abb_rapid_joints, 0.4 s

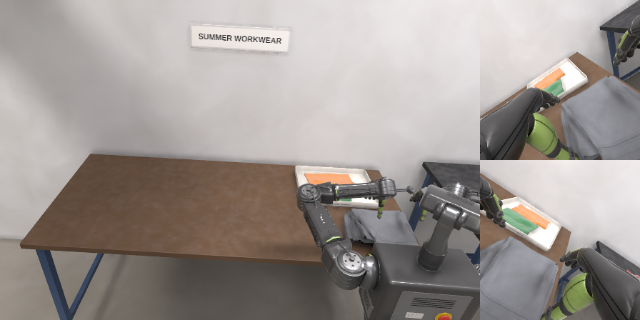R joints 133 54 -121 121 74 -58 74, 488 -187 216, 11 12 -99, 99 1 11, 96, tips 15 -10 124, 22 104 125, 3 105 125, -13 105 122, -27 100 105. L joints 98 22 -80 109 59 -92 88, 487 -9 214, 10 -12 -99, -99 -1 -10, 96, tips 15 10 123, 21 -102 125, 4 -105 125, -13 -106 122, -27 -101 104. Torso joints 336. Base. Camera -752 554 1154, 85 3 -52, 6 -100 5
T_ROB_R: MoveAbsJ [133.1,53.8,-121.1,120.9,74.2,-58.0,74.4], vmax, fine, tool0;
T_ROB_R: g_MoveTo 96.0;
T_ROB_R: Set_thumb [14.9,-10.3,123.6];
T_ROB_R: Set_index [21.5,104.2,124.7];
T_ROB_R: Set_middle [3.5,104.5,125.4];
T_ROB_R: Set_ring [-12.8,105.5,121.7];
T_ROB_R: Set_little [-27.1,99.8,104.6];
T_ROB_L: MoveAbsJ [98.1,21.6,-79.7,109.4,58.8,-91.6,87.8], vmax, fine, tool0;
T_ROB_L: g_MoveTo 96.0;
T_ROB_L: Set_thumb [14.9,10.0,123.4];
T_ROB_L: Set_index [21.1,-102.1,125.4];
T_ROB_L: Set_middle [3.9,-104.9,125.5];
T_ROB_L: Set_ring [-13.0,-105.8,121.7];
T_ROB_L: Set_little [-27.5,-100.8,104.2];
Set_torso [336.1];
Set_base [0.0,0.0,0.0];

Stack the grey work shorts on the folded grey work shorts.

T_ROB_R: MoveAbsJ [135.5,57.2,-120.6,128.1,73.8,-61.3,77.3], vmax, fine, tool0;
T_ROB_R: Set_thumb [15.4,-12.3,122.9];
T_ROB_R: Set_index [21.5,106.2,124.0];
T_ROB_R: Set_middle [4.5,106.8,125.4];
T_ROB_R: Set_ring [-12.8,107.1,121.7];
T_ROB_R: Set_little [-27.8,103.6,102.3];
T_ROB_L: MoveAbsJ [99.5,21.9,-79.7,116.1,60.8,-95.3,93.2], vmax, fine, tool0;
T_ROB_L: g_MoveTo 95.5;
T_ROB_L: Set_thumb [15.1,12.1,122.6];
T_ROB_L: Set_index [21.0,-106.0,124.0];
T_ROB_L: Set_middle [3.9,-105.6,125.5];
T_ROB_L: Set_ring [-12.0,-107.4,121.4];
T_ROB_L: Set_little [-28.5,-104.8,102.2];
